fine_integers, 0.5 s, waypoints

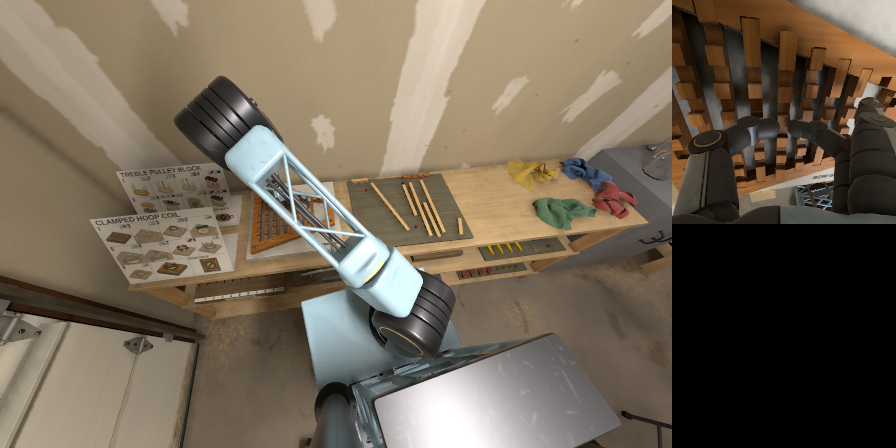R 679 226 67, -3 -17 -98, -14 -98 17, 9, tips 0 -18 158, 30 104 173, 0 14 160, -30 95 176. Base. Head -16 57. Camera 7 185 930, 52 -15 -84, -27 -96 0
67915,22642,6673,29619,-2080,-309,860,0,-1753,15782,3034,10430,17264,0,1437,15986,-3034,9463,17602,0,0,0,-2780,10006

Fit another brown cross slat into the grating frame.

67900,22457,5884,29999,-2092,-315,0,0,-1242,15491,3034,10846,16955,0,718,15550,-3034,9456,17609,1,0,1,-2775,10007
